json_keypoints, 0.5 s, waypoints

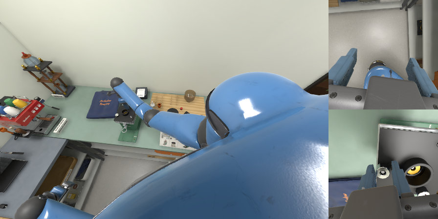R 664 -133 1023, 0 0 -100, -87 49 0, 31. L 376 387 992, 29 18 -94, 50 -86 -1, 94. Base. Head -38 55. Camera 87 -44 1701, 45 -35 -82, -62 -79 0
{"right": {"points": [664.4, -133.2, 1142.7, 686.7, -145.6, 1022.7, 641.9, -120.6, 1022.8]}, "left": {"points": [340.9, 365.5, 1104.4, 404.5, 337.3, 991.2, 347.3, 435.9, 992.0]}, "base": [0.0, 0.0, 0.000], "head": [-0.663, 0.960]}

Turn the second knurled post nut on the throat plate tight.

{"right": {"points": [664.5, -133.1, 1143.0, 686.7, -120.3, 1022.9, 642.3, -146.0, 1023.0]}, "left": {"points": [340.8, 365.7, 1104.6, 404.4, 337.6, 991.4, 347.2, 436.2, 992.2]}, "base": [0.1, 0.0, 0.000]}
